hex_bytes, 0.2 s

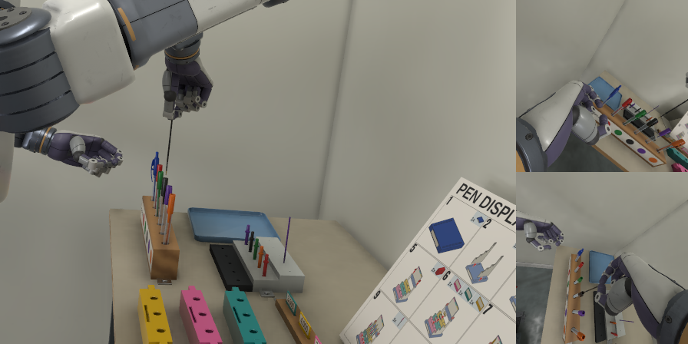R -128 216 1204, -7 100 -3, 25 5 97, 0, tips 18 38 106, 19 51 108, 6 45 63, -10 43 56, -22 42 51. L -254 346 1323, 77 34 -54, -58 0 -82, 7, tips 18 -31 106, 18 -63 108, 6 -44 74, -10 -41 66, -22 -39 60. Camera 1245, 3 23 97, 99 -13 0

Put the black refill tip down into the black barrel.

7FC804861800800800FFF800800800800800800800800800800800800800800800800800800800800800ECC800800800800800800800800800800800800800800800
